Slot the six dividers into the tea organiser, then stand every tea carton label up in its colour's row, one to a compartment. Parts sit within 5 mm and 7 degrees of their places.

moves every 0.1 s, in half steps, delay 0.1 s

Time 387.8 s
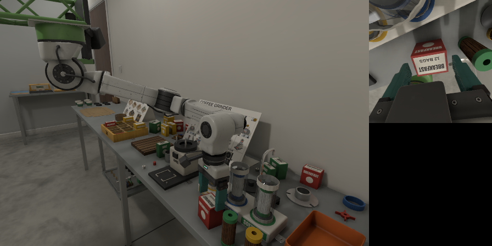C517 R524602383500600500543500410080e484538455

hold
hold
R500498500500500500483
hold
hold
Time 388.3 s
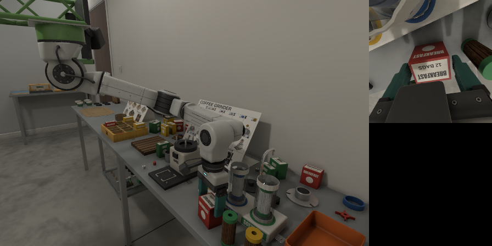C517 R524606383500600500543500410080e484539455

hold
hold
hold
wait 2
R500472500500500500497
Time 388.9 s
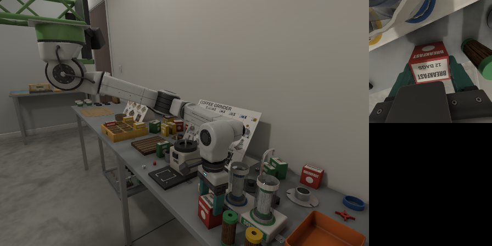C517 R524606383500600500543500410065e484539455

R500440500
R500410502
R495398507e512444515
R475400527500506500500
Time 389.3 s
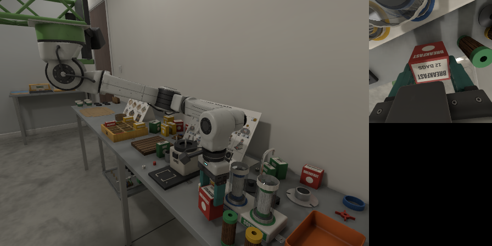C517 R524595383500600500543500410065e485535456

R453420551500514500500
R431454575500518500500
R417484591500522500500e454504603
R408498600500526502500e443504608
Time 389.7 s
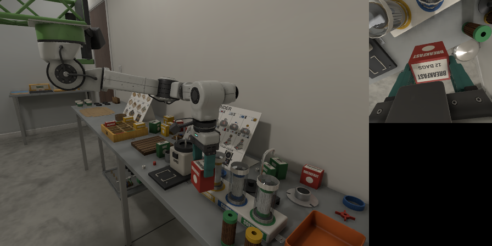C517 R515578393501600500536500407065e483527469

R408500602500526502500e432506607
R408502600500524502500e424508602
R408502600500524502500e414506601
R408502600500526502500e405504594
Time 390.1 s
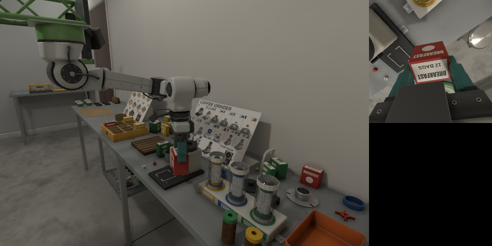C517 R496578414501600500519500402065e469528492

R408502600502526502500e395498593
R410500600500526500500
R412500601500526500500
R414500603500524502500
